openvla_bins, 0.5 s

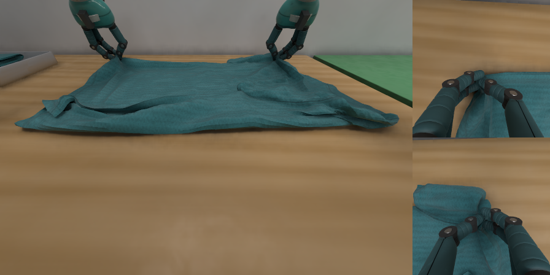R 222 -256 456, 3 38 92, 100 -2 -3, 0, tips 0 -4 145, 12 7 148, -12 8 142. L -278 -258 457, -3 38 92, 100 1 3, 0, tips 0 2 144, 12 -3 147, -12 -10 144. Base. Head 0 42. Camera 160, 0 -74 -67

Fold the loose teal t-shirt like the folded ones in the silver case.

129 126 119 140 124 130 0 128 128 128 128 128 128 128 128 128 127 126 118 142 132 127 0 128 128 128 128 128 128 128 128 128 128 128 128 128 128
